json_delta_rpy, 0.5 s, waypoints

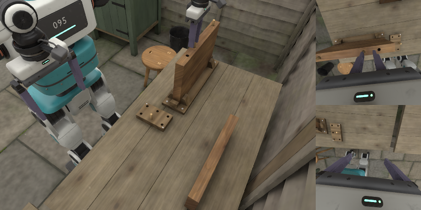R 308 -163 1123, 0 0 -100, 0 -100 0, 128. L 415 409 1042, -1 0 -100, 9 -100 0, 34. Base. Camera 762 -316 1596, -37 50 -78, 80 60 0

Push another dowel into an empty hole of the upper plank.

{"right": {"position": {"x": 2.1, "y": 2.3, "z": 0.4}, "rotation": {"roll": -0.2, "pitch": 0.1, "yaw": 0.0}}, "left": {"position": {"x": 0.0, "y": -9.8, "z": 19.9}, "rotation": {"roll": 0.2, "pitch": -0.3, "yaw": 0.0}}}
